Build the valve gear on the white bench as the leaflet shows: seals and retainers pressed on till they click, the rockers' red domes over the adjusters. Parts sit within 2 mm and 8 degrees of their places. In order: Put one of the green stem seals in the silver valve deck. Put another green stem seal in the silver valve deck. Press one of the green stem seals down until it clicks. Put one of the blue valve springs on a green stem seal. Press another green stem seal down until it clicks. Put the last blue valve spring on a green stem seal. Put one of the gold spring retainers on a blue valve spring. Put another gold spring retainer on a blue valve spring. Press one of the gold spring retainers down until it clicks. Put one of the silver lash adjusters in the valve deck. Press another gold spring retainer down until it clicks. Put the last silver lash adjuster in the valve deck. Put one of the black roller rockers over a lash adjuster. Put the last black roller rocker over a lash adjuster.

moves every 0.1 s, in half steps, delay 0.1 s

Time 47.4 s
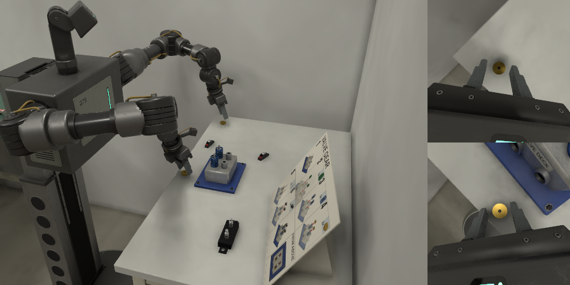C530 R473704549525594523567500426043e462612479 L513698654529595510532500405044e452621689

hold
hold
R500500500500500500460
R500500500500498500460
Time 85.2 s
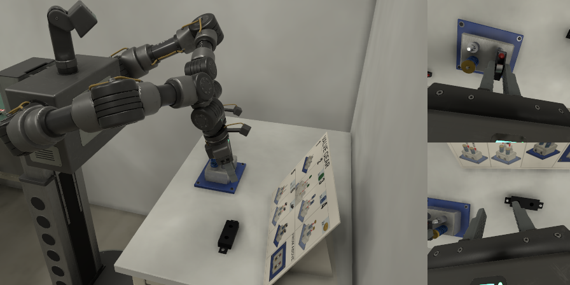C530 R515665486534594502506500400051e447587444 L505676538517598495470501405016e494586599

L498508501
L498508501
L500506500
L500504500
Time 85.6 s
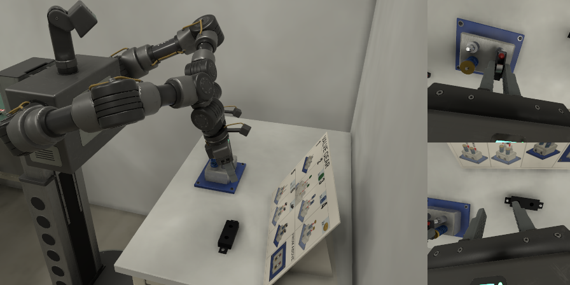C530 R515665486534594502506500400051e447587444 L505678538517598495470500405016e495588599

hold
hold
L500502500500498500510
hold
hold
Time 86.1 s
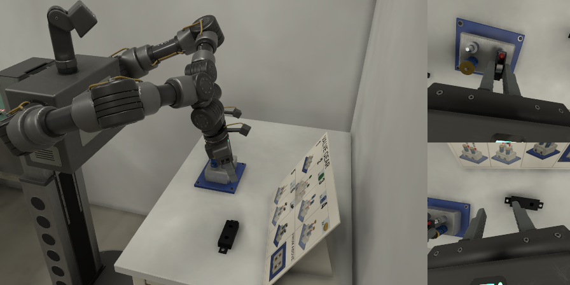C530 R515665486534594502506500400051e447587444 L505678538517598495470500405020e495588599

hold
L498496501
L498490501
L500482500
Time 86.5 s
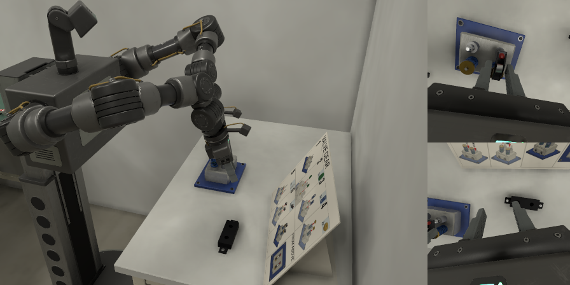C530 R515665486534594502506500400051e447587444 L505678539517598495471501404026e495588599

L500470500
L498464504500506500500
L498464514500512500500
L495474531500522500500
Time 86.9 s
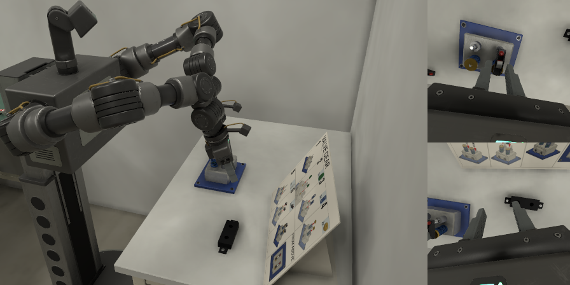C530 R515665485534594502506500400051e447587444 L505672539517598495468501405026e493584600

L495486548499536498500
L494500563499548498506
L490512576497558500500
L489520581497562500500e489520606
